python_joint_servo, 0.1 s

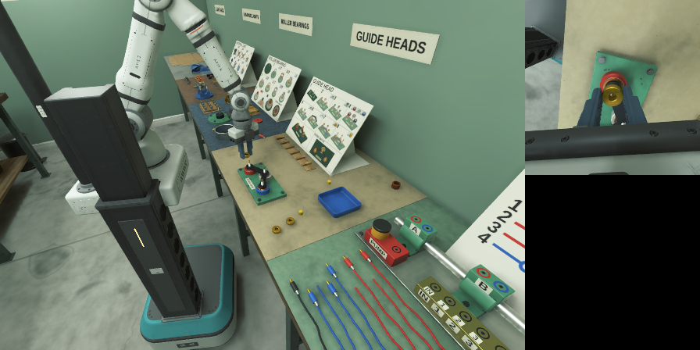R joints 88 22 133 0 25 -125, 75 -374 99, 0 0 -100, 60 -80 0, 27. Torso joints 568. Base. Camera -805 -400 637, 80 -3 -59, -8 -99 -6
arm.servo_j([1.531, 0.390, 2.324, 0.001, 0.431, -2.175])
arm.gripper.move(0.027)
torso.move(0.568)
base.move(0.000, 0.000, 0.000)

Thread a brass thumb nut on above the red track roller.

arm.servo_j([1.530, 0.394, 2.324, -0.005, 0.426, -2.172])
arm.gripper.move(0.017)
